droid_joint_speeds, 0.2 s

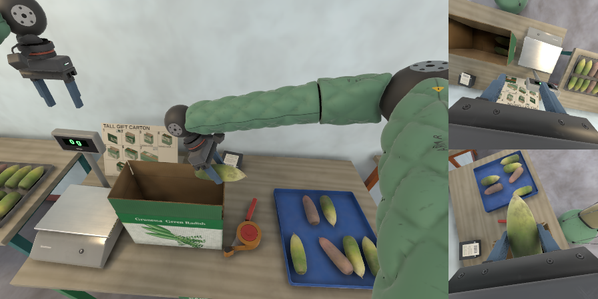R joints 97 52 -112 114 88 -105 -1, 643 -344 424, -28 -46 -84, -88 47 4, 55. L joints 92 27 -81 87 93 -103 40, 851 56 617, -7 3 -100, 34 94 0, 70. Torso joints 919. Base. Camera 235 -224 915, 70 -23 -68, -29 -96 2

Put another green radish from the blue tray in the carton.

[-0.09, -0.53, 0.07, -0.30, 0.00, 0.08, -0.10, 0.52, 0.00, 0.00, 0.00, 0.01, -0.01, 0.00, 0.01, 0.36, 0.007, 0.000, 0.000, 0.00]
